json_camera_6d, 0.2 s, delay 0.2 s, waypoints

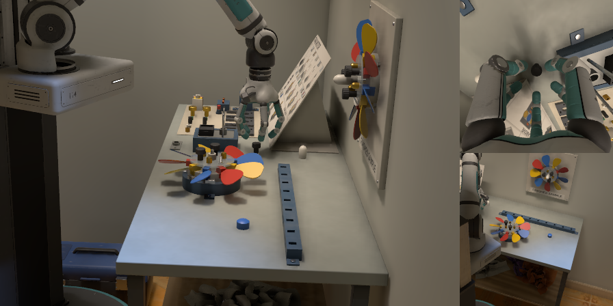R 76 -57 1978, -3 95 31, -22 -31 93, 57, tips 0 -37 147, 35 -11 147, 21 29 147, -21 30 147, -35 -11 147. Camera 614, 3 -95 -31
{"arm": {"position": [0.076, -0.057, 1.978], "rotation": [-0.976, 0.042, -0.213, -0.215, -0.310, 0.926], "gripper": 0.057, "thumb": [0.000, -0.037, 0.147], "index": [0.035, -0.011, 0.147], "middle": [0.021, 0.029, 0.147], "ring": [-0.021, 0.030, 0.147], "little": [-0.035, -0.011, 0.147]}}

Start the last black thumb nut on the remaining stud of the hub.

{"arm": {"position": [0.076, -0.057, 1.977], "rotation": [-0.976, 0.039, -0.214, -0.215, -0.312, 0.925], "gripper": 0.059, "thumb": [0.000, -0.037, 0.147], "index": [0.035, -0.011, 0.147], "middle": [0.021, 0.030, 0.147], "ring": [-0.021, 0.030, 0.147], "little": [-0.035, -0.012, 0.147]}}
